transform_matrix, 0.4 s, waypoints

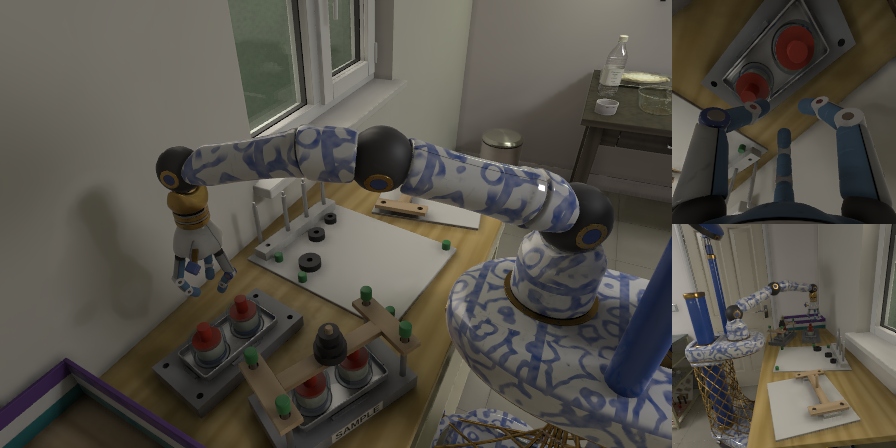R 648 262 166, 3 1 -100, 99 14 3, 38, tips 0 -27 147, 24 13 147, -23 14 147. Base. Camera 103 690 744, 41 -71 -58, -88 -47 -5
matrix: -0.143 0.989 0.032 0.648 0.990 0.143 0.011 0.262 0.006 0.033 -0.999 0.166; gripper: 0.038; thumb: 0.000 -0.027 0.147; index: 0.024 0.013 0.147; middle: -0.023 0.014 0.147
base: 0.000 0.000 0.000

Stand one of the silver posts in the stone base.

matrix: -0.090 0.990 0.113 0.701 0.996 0.090 0.008 0.121 -0.003 0.113 -0.994 0.188; gripper: 0.037
